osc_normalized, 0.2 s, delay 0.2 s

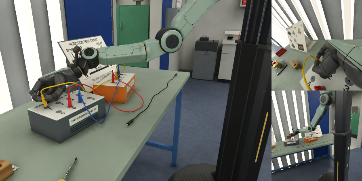R 822 212 117, 13 84 -53, 97 -21 -10, 0, tips 24 46 127, 25 70 131, 8 54 76, -13 51 67. Base. Camera 585 905 400, -11 -93 -34, -99 12 0

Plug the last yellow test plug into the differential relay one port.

[-0.002, -0.023, 0.000, -0.119, 0.014, -0.012, 1.00, 0.000, 0.000, 0.000, 0.000, -0.003, -0.010, 0.000, 0.000, 0.000, 0.000, 0.000, 0.000, 0.000, 0.000, 0.000]
